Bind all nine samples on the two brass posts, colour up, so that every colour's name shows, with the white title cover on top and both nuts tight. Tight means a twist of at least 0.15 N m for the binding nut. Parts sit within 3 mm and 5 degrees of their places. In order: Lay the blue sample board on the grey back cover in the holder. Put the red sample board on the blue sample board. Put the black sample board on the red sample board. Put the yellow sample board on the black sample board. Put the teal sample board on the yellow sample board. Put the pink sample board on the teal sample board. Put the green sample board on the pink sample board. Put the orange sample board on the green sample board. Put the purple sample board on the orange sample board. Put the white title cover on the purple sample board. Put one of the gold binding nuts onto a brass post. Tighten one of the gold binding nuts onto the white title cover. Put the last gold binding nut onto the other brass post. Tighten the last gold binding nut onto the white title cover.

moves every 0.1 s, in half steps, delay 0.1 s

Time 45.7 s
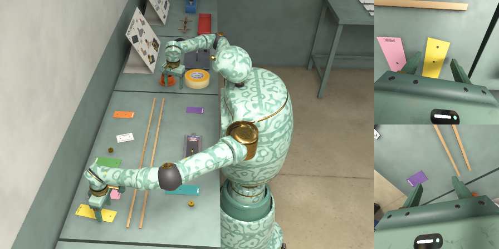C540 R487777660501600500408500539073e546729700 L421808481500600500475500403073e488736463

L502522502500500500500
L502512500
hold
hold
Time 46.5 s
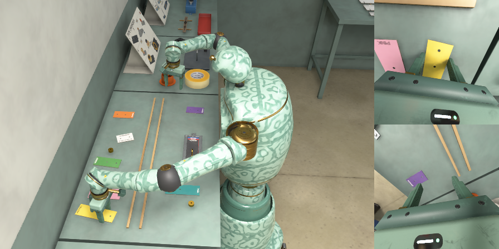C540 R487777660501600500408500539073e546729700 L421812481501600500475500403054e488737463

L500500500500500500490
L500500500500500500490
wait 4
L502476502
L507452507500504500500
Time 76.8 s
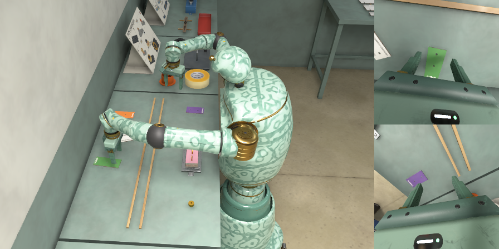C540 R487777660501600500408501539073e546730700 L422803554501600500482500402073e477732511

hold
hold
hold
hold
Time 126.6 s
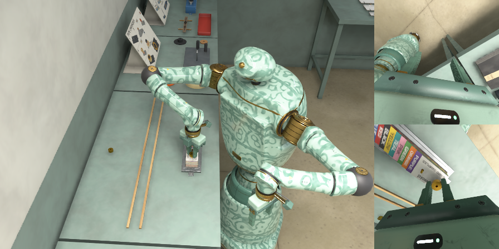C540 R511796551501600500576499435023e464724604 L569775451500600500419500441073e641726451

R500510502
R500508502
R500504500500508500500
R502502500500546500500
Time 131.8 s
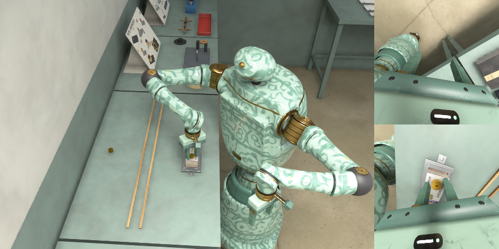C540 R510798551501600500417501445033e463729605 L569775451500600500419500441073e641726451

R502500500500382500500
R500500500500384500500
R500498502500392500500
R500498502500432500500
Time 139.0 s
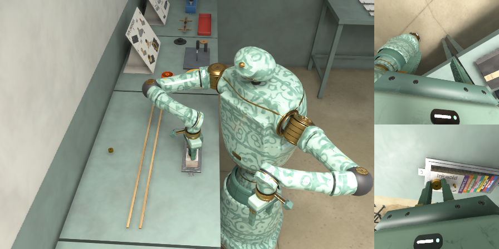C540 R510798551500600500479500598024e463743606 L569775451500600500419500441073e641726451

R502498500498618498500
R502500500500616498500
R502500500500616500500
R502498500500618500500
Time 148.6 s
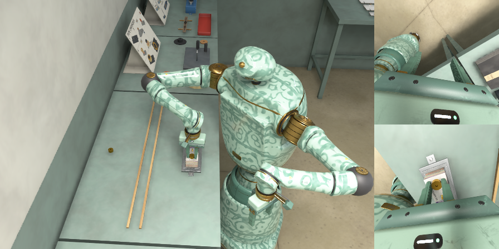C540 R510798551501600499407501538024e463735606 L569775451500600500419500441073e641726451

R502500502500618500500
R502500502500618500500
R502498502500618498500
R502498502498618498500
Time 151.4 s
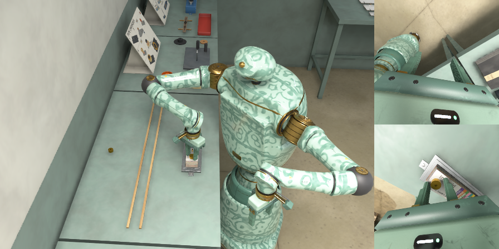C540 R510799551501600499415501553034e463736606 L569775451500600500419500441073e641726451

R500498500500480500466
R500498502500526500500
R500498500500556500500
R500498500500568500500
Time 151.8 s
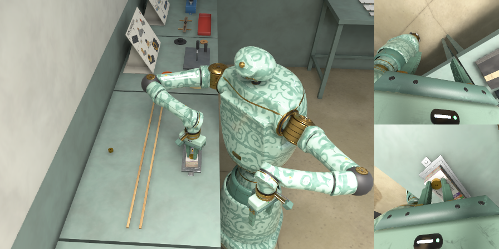C540 R510799551501600500420501560024e463737606 L569775451500600500419500441073e641726451

R500498500500572500500
R502498502500572500500
R502498502500572500500
R502498502500572500500
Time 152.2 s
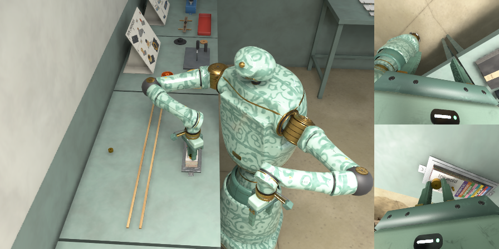C540 R510798551501600500461501592024e463742606 L569775451500600500419500441073e641726451

R500498500500570500500
R500500500500570500500
R500498500500572500500
R500498502500572500500
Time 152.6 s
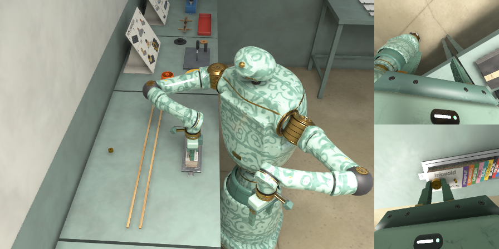C540 R510799551501600500512500599024e464747607 L569775451500600500419500441073e641726451

R502498502498568498500
R502500502500552500500
R500500502500536500500
R500498502500526500500
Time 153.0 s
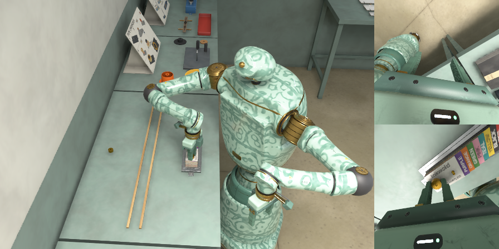C540 R510799551501600500546500589023e465750607 L569775451500600500419500441073e641726451

R500498502500524500500
R500498502500524500500
R500500502500492500500
hold
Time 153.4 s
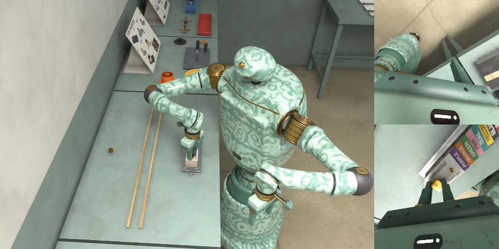C540 R510799551501600499557500583023e465751607 L569776451500600500419500441073e641726451

hold
hold
hold
R500498502500524500500
R500498502500548500500
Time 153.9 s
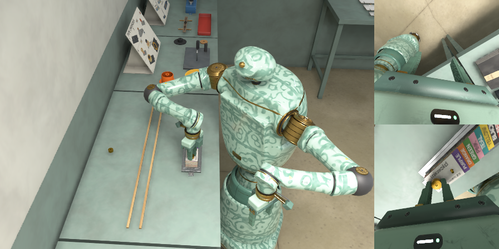C540 R510799551501600499558500581023e465751607 L569776451500600500419500441073e641726451

R500498502500540500500
hold
hold
R502498502500502500511
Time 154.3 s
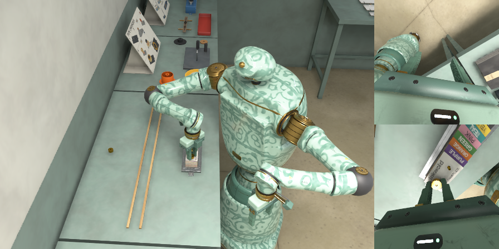C540 R510799551501600499571500571023e465753607 L569775451500600500419500441073e641726451

hold
hold
R500500500
R498498500
R493482504500494500500
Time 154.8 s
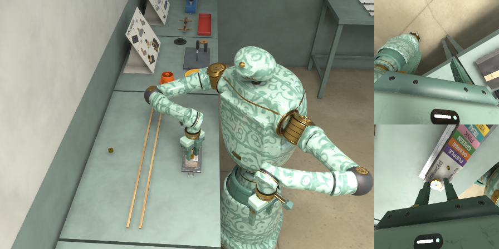C540 R510798551501600499571500570034e465753607 L569775451500600500419500441073e641726451

R481466506500486500500
R447472512500470500500
R411488522500452500503
R390498530500442500500
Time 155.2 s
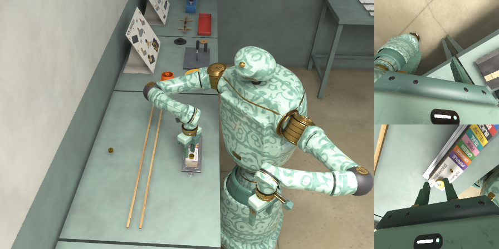C540 R502794552501600499559500581036e463746616 L569776451500600500419500441073e641726451

R386498531500440502500
R385498529500438502500
R383498529500438502500
R381500530500438502500
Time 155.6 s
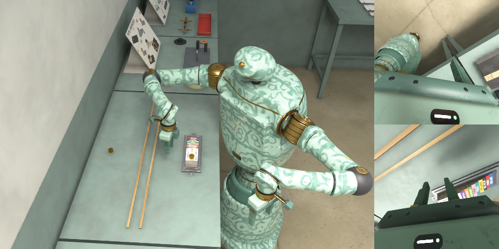C540 R478794558501600499519500598037e463739631 L569775451500600500419500441073e641726451

R381500530500438502503
R383498529500438502500
R385498529500438502500
R383498529500438502500
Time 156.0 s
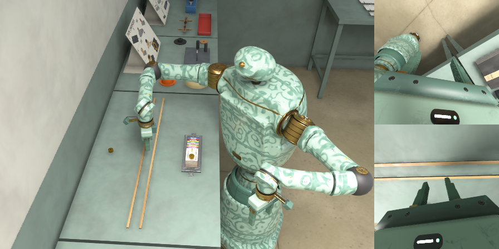C540 R453794564501600499474501597040e464735637 L569775451500600500419500441073e641726451

R383500529500438502500
R385502529500438502500
R387510526500440502500
R397528525500446502500
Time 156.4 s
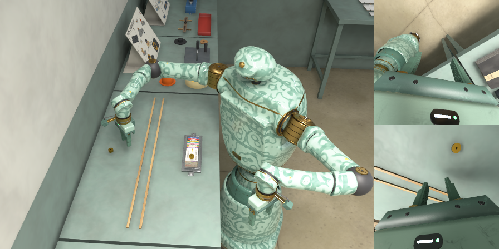C540 R428794571501600499435501576040e463733633 L569775451500600499419500441073e641726451

R414548521501454504500
R445552513501470504500
R474544505500486502500
R492524500500494502500
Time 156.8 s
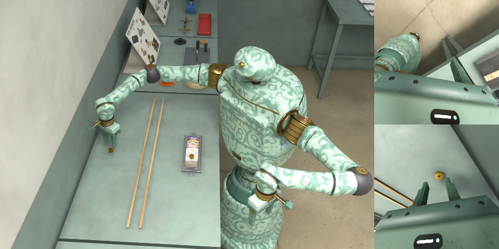C540 R413803575500600500417501555040e462737626 L569775451500600500419500441073e641726451

hold
hold
R502500500
hold
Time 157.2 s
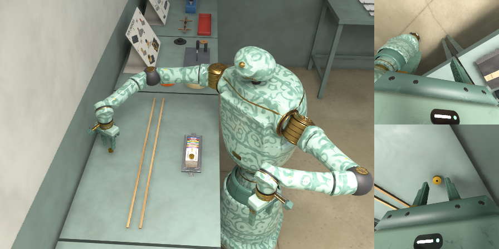C540 R412805574500600500416500554040e462738626 L569775451500600500419500441073e641726451

hold
hold
R502514502
R502528502
R502532502
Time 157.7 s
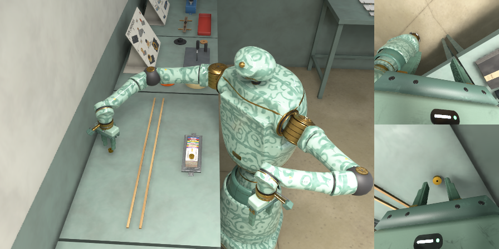C540 R412807574500600500416500554040e462739626 L569775451500600500419500441073e641726451

R502528502
R502522502
R500514500
hold
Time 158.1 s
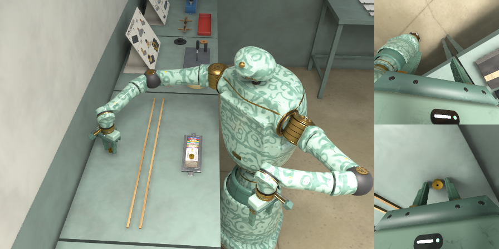C540 R413813575500600500416500554040e462742625 L569775451500600500419500441073e641726451

hold
hold
R502500502500500500460
hold
hold
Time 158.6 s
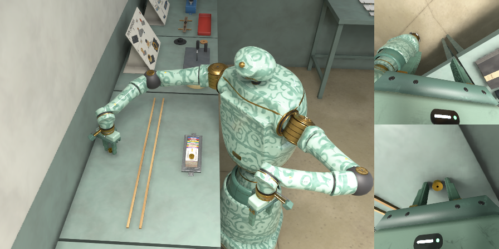C540 R413814575500600500416500554040e462742625 L569775451500600500419500441073e641726451

R500498500
hold
hold
hold
hold
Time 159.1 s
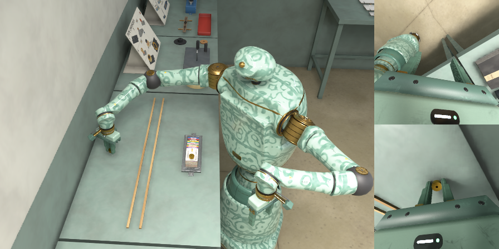C540 R413814575500600500416500554023e462742625 L569775451500600500419500441073e641726451

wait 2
R502474500500498500500
R510448498500492500500
R539428492500474500500
R575422489502454500500
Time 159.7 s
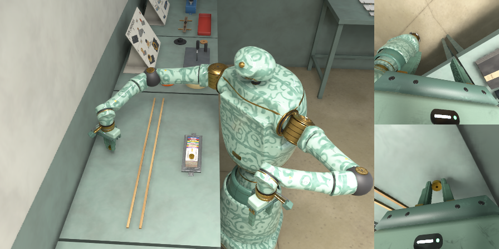C540 R416805574499600500411499546023e462737629 L569775451500600500419500441073e641726451

R602432488502436498500
R616448487502426498500
R624474486501422496500
R625488483501420496500
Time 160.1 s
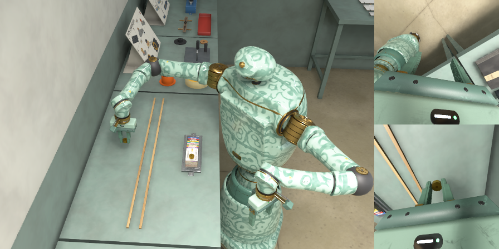C540 R435794571499600500400499505023e464731637 L569775451500600500419500441073e641726451

R625496483501420496500
R628498485500420498500
R629498485500418498500
R628498485502418498500
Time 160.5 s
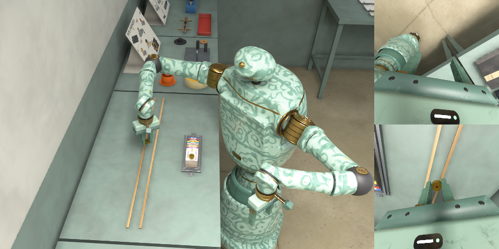C540 R462793568499600500414499449023e464729640 L569775451500600500419500441073e641726451

R627498483502420498500
R625498483499420496500
R623498484499420496500
R617498485500424498500
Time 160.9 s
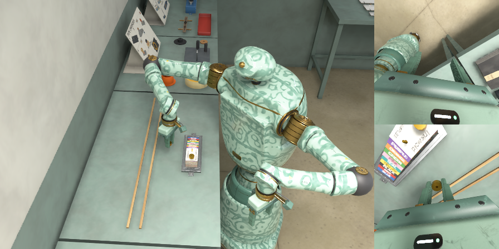C540 R491793564500600500463500407023e463727630 L569775451500600500419500441073e641726451

R593498488500442498500
R566500491500460498500
R534500495500478498500
R512500500
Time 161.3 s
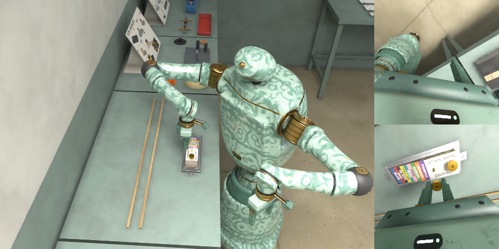C540 R505793562501600500493500400023e462727620 L569775451500600500419500441073e641726451

hold
hold
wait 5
R512500500
R522500500
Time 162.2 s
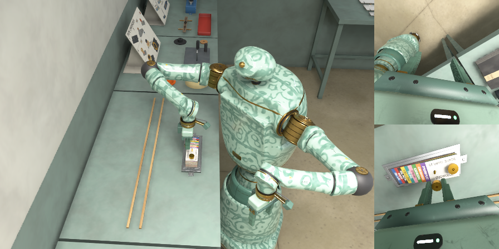C540 R506793562501600499494500400023e462727619 L569775451500600500419500441073e641726451

R528502498
R526506499
R516508499
R506508501
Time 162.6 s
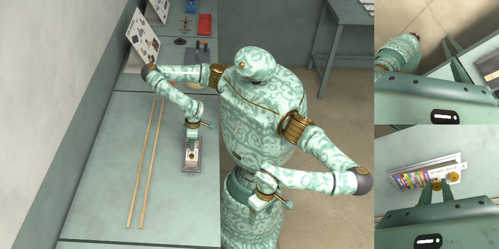C540 R511794562501600500494500400023e462728615 L569775451500600500419500441073e641726451

R502506502
R502506500
R502508500
R500510500
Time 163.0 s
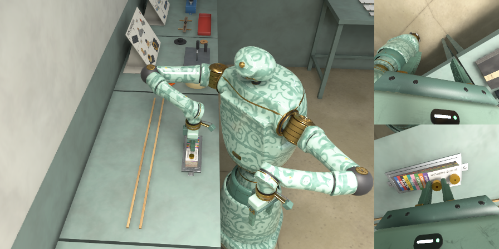C540 R511796562501600500494500400023e462729614 L569775451500600500419500441073e641726451

R500510500
R500508502
R500506502
R500506500500506500500
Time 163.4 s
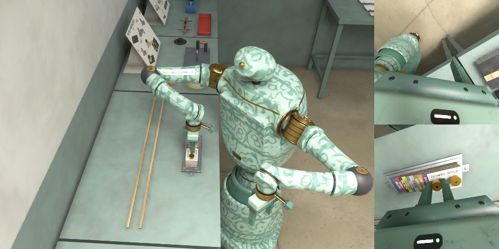C540 R511798562501600500494500400023e462730614 L569775451500600500419500441073e641726451

R500504498500544500500
R500500498500586500500
R500500498500608500500
R500500498500610500500
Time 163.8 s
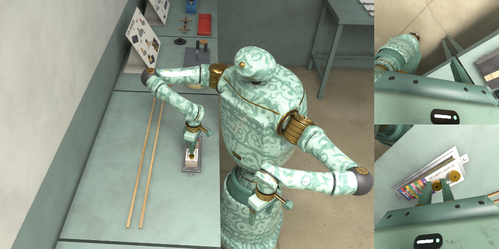C540 R511798562501600500446500416023e462735614 L569775451500600500419500441073e641726451

R500500500500610500500
R498500500500610500500
R498500500500612500500
R498500500500610500500
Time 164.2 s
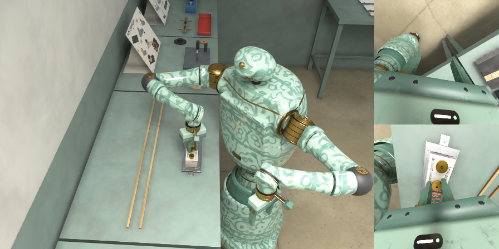C540 R511798561501600500404501471023e462740615 L569775451500600500419500441073e641726451

R498500500500610500500
R498500502500610500500
R498500502500612500500
R498500502500612500500
